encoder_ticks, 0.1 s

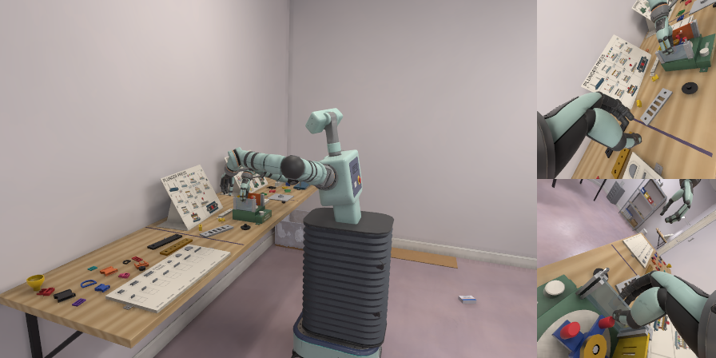R joints 73 17 -34 74 105 -98 -9, 543 59 123, 2 4 -100, -5 100 4, 16, tips 13 25 104, 20 54 105, 6 54 105. L joints 119 113 -103 113 128 -61 8, 465 388 251, 0 0 -100, -88 48 -1, 23, tips 12 -22 105, 20 -57 105, 6 -57 105. Torso joints 189. Base. Camera -335 1812 687, 38 -90 -22, -92 -39 1
2877,2245,1658,2891,3237,936,1940,16,13,25,104,20,54,105,6,54,105,3402,3337,877,3339,3502,1349,2137,23,12,-22,105,20,-57,105,6,-57,105,189,0,0,2048

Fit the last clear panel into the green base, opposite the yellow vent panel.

2885,2247,1659,2890,3244,932,1946,17,13,25,104,20,54,105,6,54,105,3402,3337,876,3339,3502,1349,2137,23,12,-21,105,20,-57,105,6,-57,105,189,0,0,2048
